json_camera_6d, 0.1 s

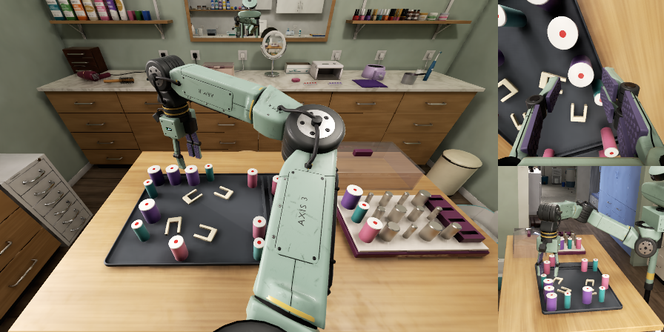R -190 -26 610, 0 78 62, 41 -57 71, 52. Base. Camera 473, 0 -78 -63
{"arm": {"position": [-0.190, -0.026, 0.610], "rotation": [-0.912, -0.254, 0.323, 0.411, -0.570, 0.711], "gripper": 0.052}, "base": [0.000, 0.000, 0.000]}

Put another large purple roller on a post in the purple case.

{"arm": {"position": [-0.189, -0.021, 0.614], "rotation": [-0.912, -0.256, 0.321, 0.411, -0.571, 0.710], "gripper": 0.052}, "base": [0.000, 0.000, 0.000]}
